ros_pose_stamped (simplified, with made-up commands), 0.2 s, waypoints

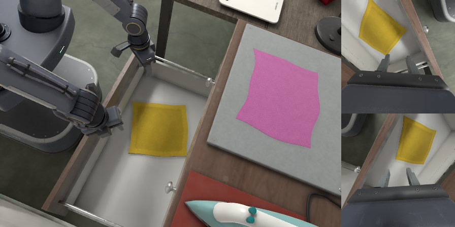R 502 -167 607, 19 20 -96, 75 60 27, 46. L 502 98 606, 18 -1 -98, -77 62 -15, 46. Camera 697 -427 1408, -5 44 -90, 93 36 12
right_pose: {position: {x: 0.5020, y: -0.1670, z: 0.6068}, orientation: {x: 0.425, y: 0.895, z: 0.130, w: 0.042}}
right_gripper: {position: 0.0463}
left_pose: {position: {x: 0.5019, y: 0.0982, z: 0.6065}, orientation: {x: -0.435, y: 0.896, z: -0.045, w: 0.081}}
left_gripper: {position: 0.0461}

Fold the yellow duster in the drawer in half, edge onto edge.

right_pose: {position: {x: 0.5053, y: -0.1661, z: 0.6049}, orientation: {x: 0.429, y: 0.893, z: 0.128, w: 0.042}}
left_pose: {position: {x: 0.5035, y: 0.0975, z: 0.6041}, orientation: {x: -0.444, y: 0.891, z: -0.050, w: 0.079}}
